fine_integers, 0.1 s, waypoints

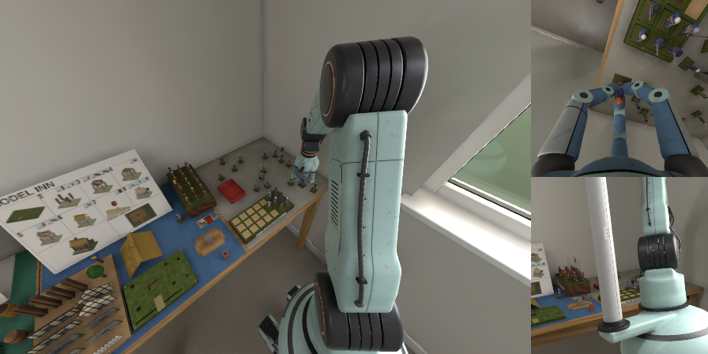R 321 -308 138, -2 -2 -100, 99 -17 -1, 6, tips 0 -9 147, 11 7 146, -10 6 147. Base. Head -41 46. Camera 34 157 698, 53 -46 -72, -65 -76 0
32126,-30816,13799,23957,20196,-414,643,0,-949,14702,1050,660,14574,-1017,588,14690,0,0,0,-7128,8010

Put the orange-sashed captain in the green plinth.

32796,-24975,15901,23785,20564,6,0,0,-264,14394,465,250,14273,-384,-141,14198,-50,22,-4,-7124,8010
